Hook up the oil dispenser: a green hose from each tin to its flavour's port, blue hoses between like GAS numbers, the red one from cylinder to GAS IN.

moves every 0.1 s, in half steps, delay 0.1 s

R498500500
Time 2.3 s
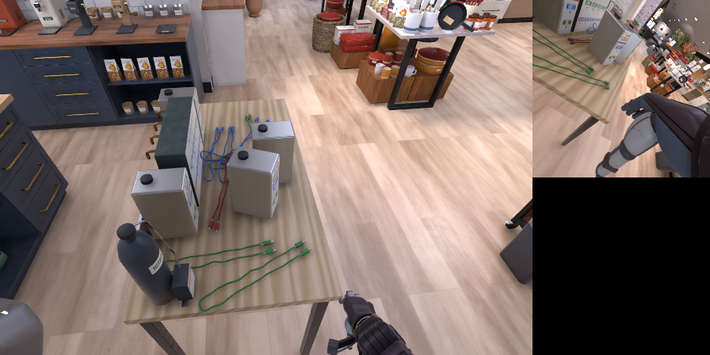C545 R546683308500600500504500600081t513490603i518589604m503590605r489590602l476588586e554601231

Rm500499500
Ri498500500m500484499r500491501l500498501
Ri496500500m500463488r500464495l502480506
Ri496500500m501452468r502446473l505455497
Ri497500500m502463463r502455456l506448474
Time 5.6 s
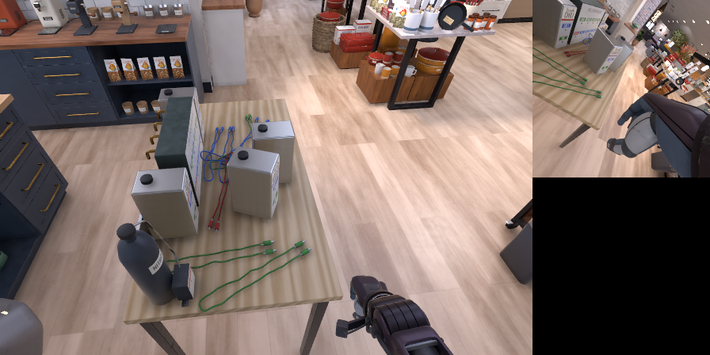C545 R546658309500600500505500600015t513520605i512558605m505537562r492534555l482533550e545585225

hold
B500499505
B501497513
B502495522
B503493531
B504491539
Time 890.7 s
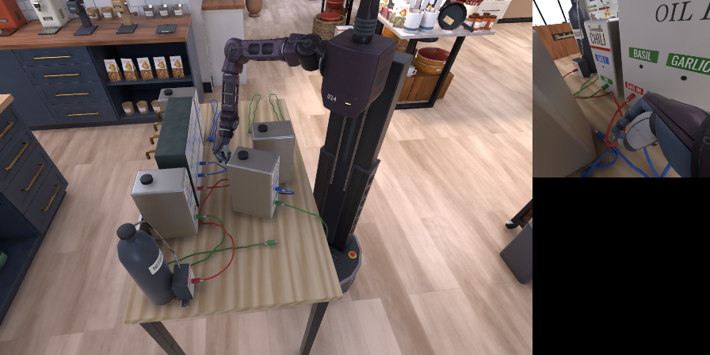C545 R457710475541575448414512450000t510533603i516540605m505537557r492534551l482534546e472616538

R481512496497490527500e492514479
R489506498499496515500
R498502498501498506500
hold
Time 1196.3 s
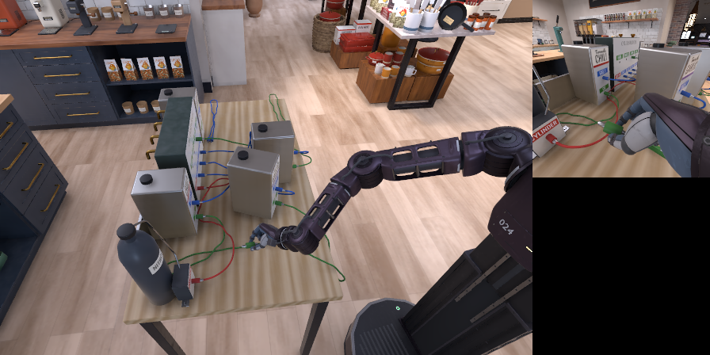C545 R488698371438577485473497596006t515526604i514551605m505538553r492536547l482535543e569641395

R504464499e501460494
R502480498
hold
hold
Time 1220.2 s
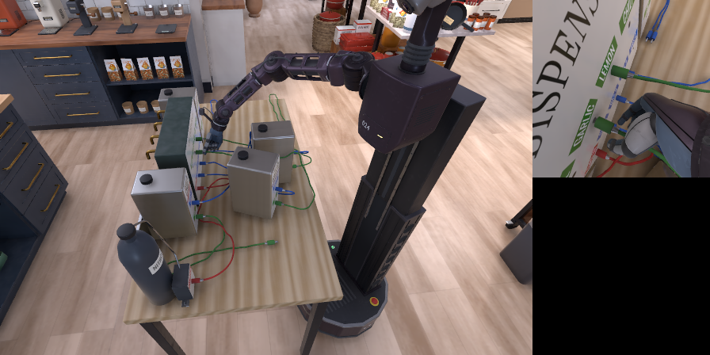C545 R434699483458555428493577563013t512521604i512557605m506537562r492534555l482533550e510619509

Rt500504500i500495500
Rt500504500i500495500
hold
Rt500504500i501495500
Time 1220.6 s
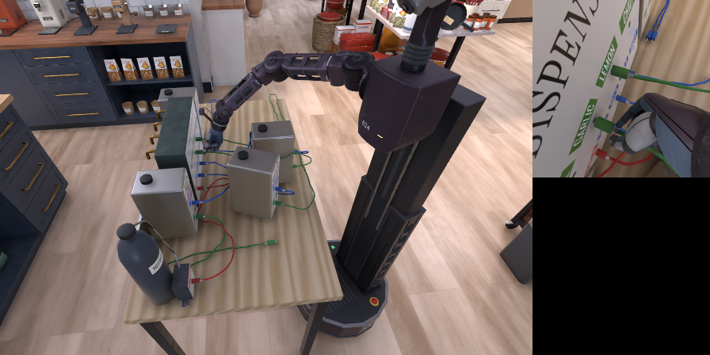C545 R434699483458555428493577563005t512526604i513552605m506537562r492534555l482533550e510619508

Rt500504500i501495500
Rt500504500i501495500
Rt500504500i500495500
Rt500504498i500495498
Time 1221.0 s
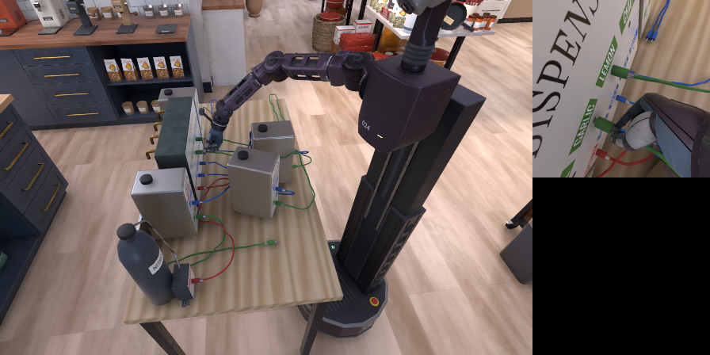C545 R434699483458555428493577563000t512529605i514547606m506537562r492534555l482533550e510619508

Rt501513496i502486495m500500498r500500498l500501499
Rt502517494i503483493m500500497l501500498
R500498498i503483493r500500497
R498498498t502517494i503483493m500500497l501500498
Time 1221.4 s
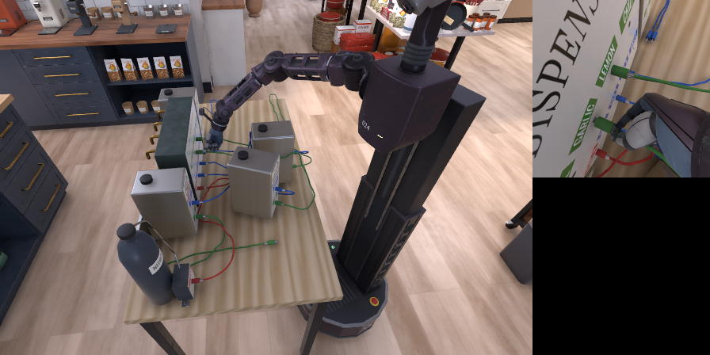C545 R434699483458555428493577563000t513532604i515546606m506537560r492534554l482533548e510619508

Rt502519492i502479490m500500497r500500498l501500498
R497498496t502522490i503476488r500500498
Rt503524489i505474487m500500497r500500498l500500498
Rt504527487i506472484r500500498l500500498
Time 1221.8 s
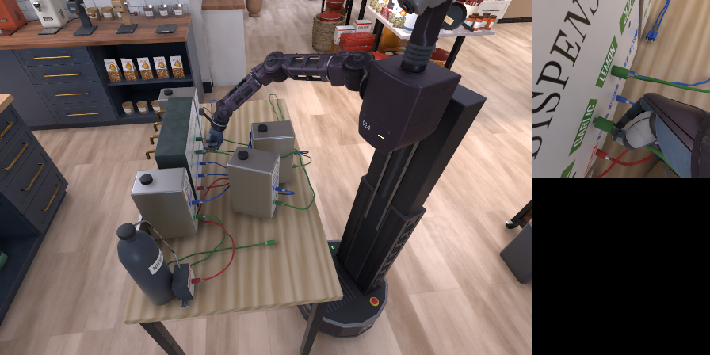C545 R434699483458555428493577563000t512532604i514546606m506537557r492534551l483533546e510619508

Rt505529485i506470482m500500498r500500498
Rm500500498r499500498l500501498
R497496496i506474484m500500498
R495496497m500501498r500501498
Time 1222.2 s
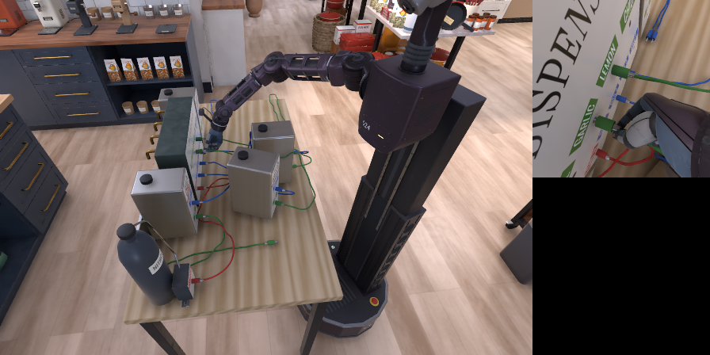C545 R434699483458555428493577563000t512536603i514541604m506537554r492534549l482534544e510619508

R491496498r500501499l500501499
R489496496t505525486
R487496494
R485496495
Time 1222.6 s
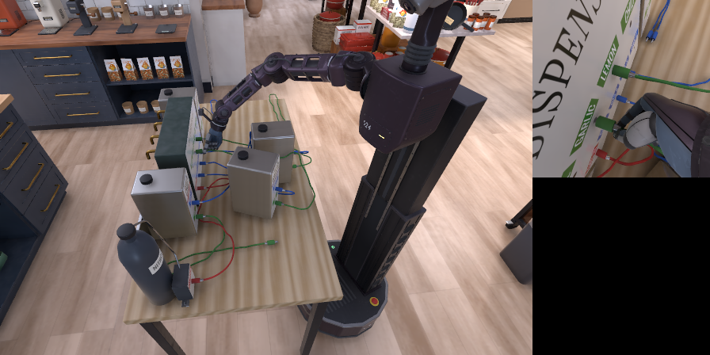C545 R434699483458556428493577564000t511536603i514542604m506538553r492534548l482535543e509620507

R482494493r500501499
R480494494
R478494492
R478492490i506473483r500501499
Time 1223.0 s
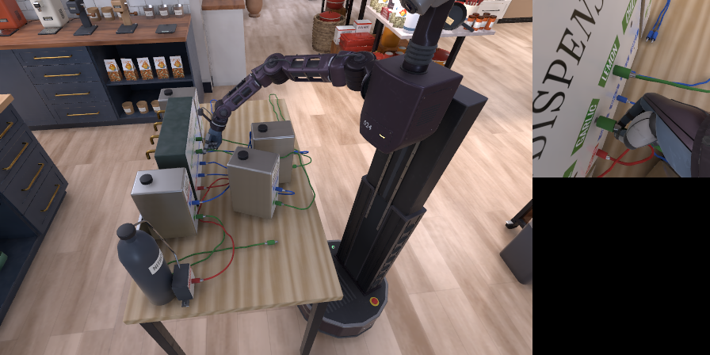C545 R433699483458556428494577564000t510537602i514542605m506538553r492535547l482535543e509620506

R476492490
hold
hold
R493496495t506523488
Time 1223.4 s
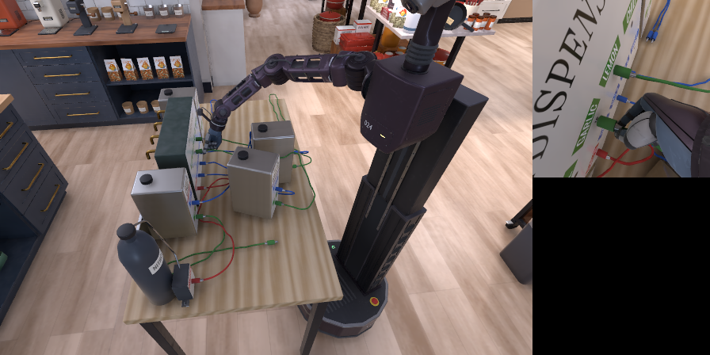C545 R433699483459556428494577564000t510538602i514543605m506538553r492536547l482535543e508620505

R506500497t505514493i504482490m500499502r500499501l500500501
R506500499t503496500i500501498m500500505r500499503l501499505
R504498499t503483502i499515500m500499508r500498507l500499504
Rt503481502i498518501r500499505l500499506
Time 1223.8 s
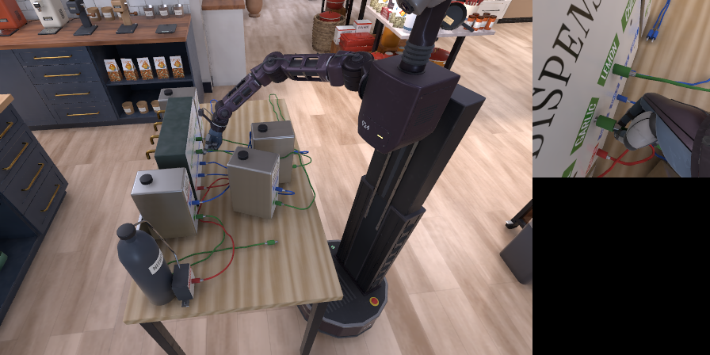C545 R433700483458555428493577563000t510536602i514543604m506537556r492535549l482534545e510619508

Rt502485502i499519501
Rt500493501i499509501m500500502r500500502l500499502
Ri500501500l500500501
Rr500500502
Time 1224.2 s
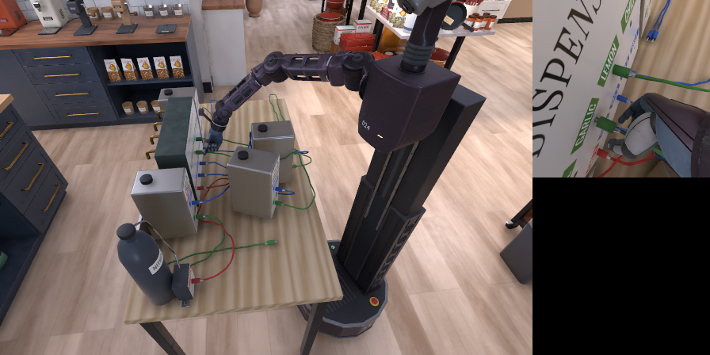C545 R434699483458555428493577563018t513519604i513562605m506537561r492534553l482533550e510619508

Rt500501500i500497500
hold
Rr500500501
hold
R506496501
R507496503
R507496503
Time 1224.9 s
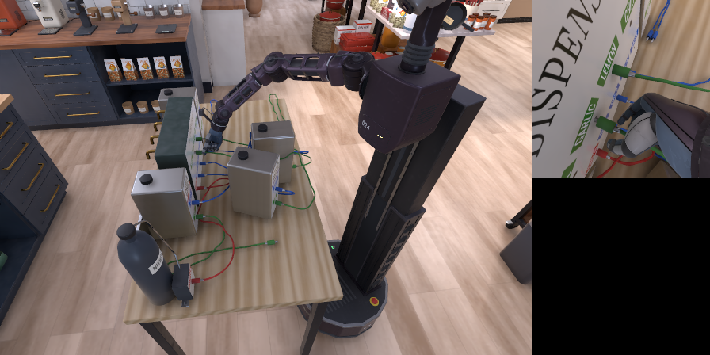C545 R434699483458555428493577563016t513520604i513559605m506537562r492534555l482533550e510619508

hold
hold
hold
Rt500505500i500495500
hold
